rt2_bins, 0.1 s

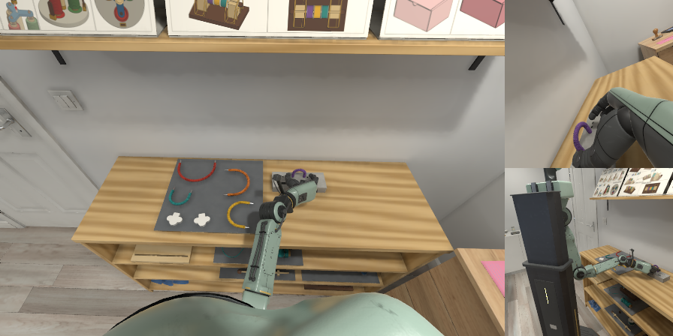R 411 -565 69, 68 -59 -42, -66 -75 -1, 48, tips 19 10 149, 19 102 150, 8 52 89, -14 48 80. Base. Head -40 49. Camera 90 -50 788, 50 -41 -76, -64 -77 0

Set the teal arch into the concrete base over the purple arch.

0 121 134 132 127 129 130 149 128 128 128 128 128 128 128 128 128 128 128 128 128 128 128 128 128
